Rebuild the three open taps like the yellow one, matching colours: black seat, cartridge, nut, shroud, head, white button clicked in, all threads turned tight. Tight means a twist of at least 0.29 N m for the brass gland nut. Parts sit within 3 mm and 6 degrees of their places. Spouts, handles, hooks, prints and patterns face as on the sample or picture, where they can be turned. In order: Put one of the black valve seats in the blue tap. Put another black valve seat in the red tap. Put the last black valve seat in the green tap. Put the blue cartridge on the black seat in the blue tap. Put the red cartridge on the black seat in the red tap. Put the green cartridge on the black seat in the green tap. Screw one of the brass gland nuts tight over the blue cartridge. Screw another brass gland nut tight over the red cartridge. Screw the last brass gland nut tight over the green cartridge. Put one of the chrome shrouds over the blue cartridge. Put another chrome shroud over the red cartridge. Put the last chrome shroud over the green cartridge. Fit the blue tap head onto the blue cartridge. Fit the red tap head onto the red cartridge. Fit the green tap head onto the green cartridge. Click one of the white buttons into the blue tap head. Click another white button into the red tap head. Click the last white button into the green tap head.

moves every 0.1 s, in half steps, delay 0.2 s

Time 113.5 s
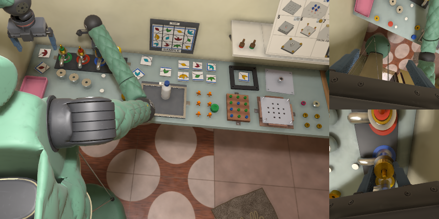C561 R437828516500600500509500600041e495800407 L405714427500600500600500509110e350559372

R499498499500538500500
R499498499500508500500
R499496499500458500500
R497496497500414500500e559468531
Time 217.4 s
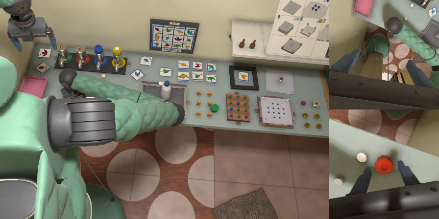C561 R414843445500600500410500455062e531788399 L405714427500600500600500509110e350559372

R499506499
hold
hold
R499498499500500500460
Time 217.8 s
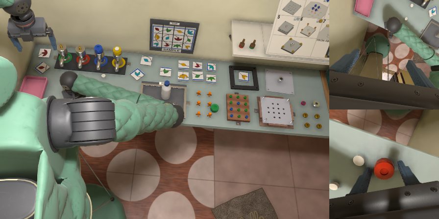C561 R414847445500600500410500455062e530789398 L405714427500600500600500509110e350559372

R499498499500500500460
R499498499500500500460
R499496499500500500460
R499498499500500500490
R499498499500500500490
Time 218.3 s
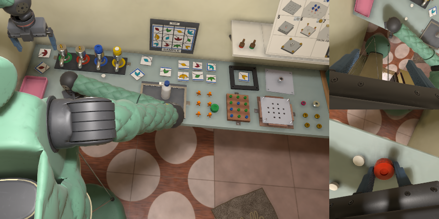C561 R414847445500600500410500455042e530789398 L405714427500600500600500509110e350559372

R500498497500500500490
hold
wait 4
R497484500
R497468503501504499500
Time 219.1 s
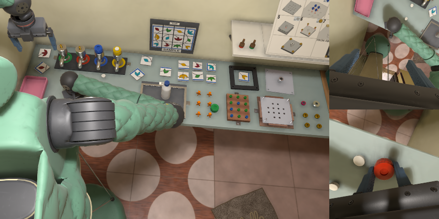C561 R414847445499600500410500455042e531789398 L405714427500600500600500509110e350559372

R496446516501508499500
R496430530499510499500
R495420548500514500500
R497422561500516500500
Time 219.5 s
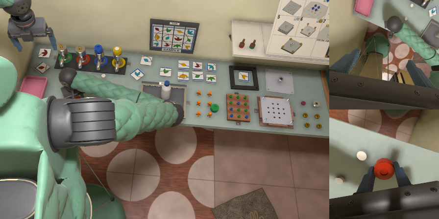C561 R414837448500600500409500460042e530787401 L405714427500600500600500509110e350559372

R496434574500518500500
R495448586500520500500e470482549
R495462595500522500500
R496468599501522499500
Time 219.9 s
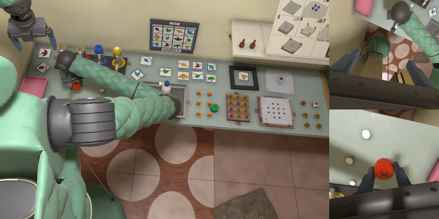C561 R413824464500600500404500472042e525785410 L405714427500600500600500509110e350559372

R495470601501522499500
R494468602501522499500
R494468602501522501500
R495468601501520501500
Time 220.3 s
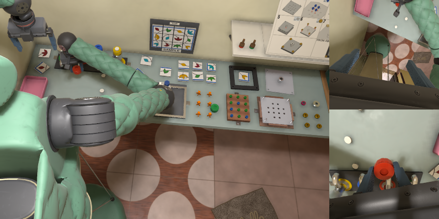C561 R413818485500600499401500487042e517782419 L405714427500600500600500509110e350558372

R494470599503518500500
R495472598501518499500e454472553
R495482584501516499500e459474546
R497492569500512500500
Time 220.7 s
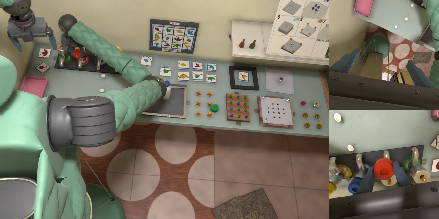C561 R412813506500600500400500501042e509778429 L405714427500600500600500509110e351558372

R495502545501508501500
R498504528
R497504511501502499500
hold
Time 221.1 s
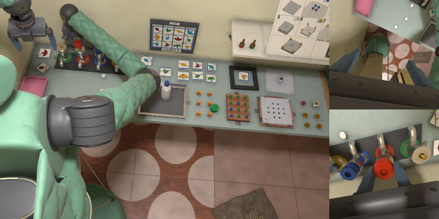C561 R412813518500600500400500508042e504775433 L405714427500600500600500509110e351558372

hold
hold
R499506499
R499514499
R498516496
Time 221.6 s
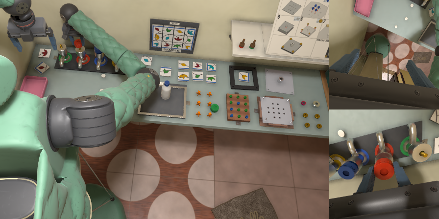C561 R411814518500600500400500508042e503775433 L405714427500600500600500509110e351558372

R498512496
R499512499
R499514499
R499518499
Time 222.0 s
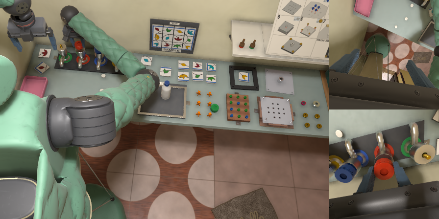C561 R411818518500600500400500508042e503776433 L405714427500600500600500509110e351558372

R500522497
R500524497
R500526497
R498526496
